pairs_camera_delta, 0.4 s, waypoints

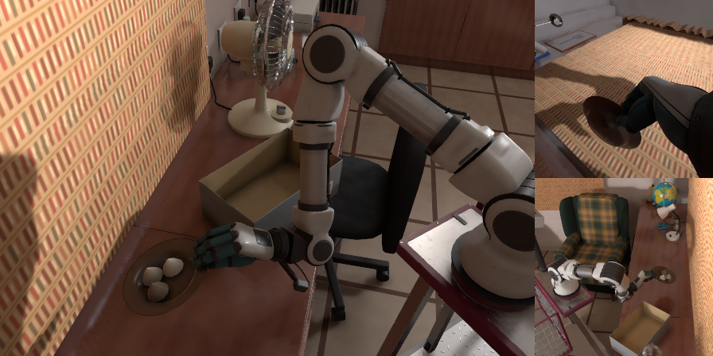R -122 155 857, -95 32 2, -20 -54 -82, 0, tips 17 39 122, 21 52 125, 6 50 125, -12 49 121. Camera 1585, 1 -74 -67

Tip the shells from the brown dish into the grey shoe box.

position x=+0 y=-4 z=-3 rotation rx=-0.4 ry=-0.7 rz=+0.6 thumb thumb_x=+0 thumb_y=+28 thumb_z=-14 index index_x=-2 index_y=-24 index_z=-13 middle middle_x=-1 middle_y=-10 middle_z=-7 ring ring_x=+0 ring_y=-3 ring_z=-1
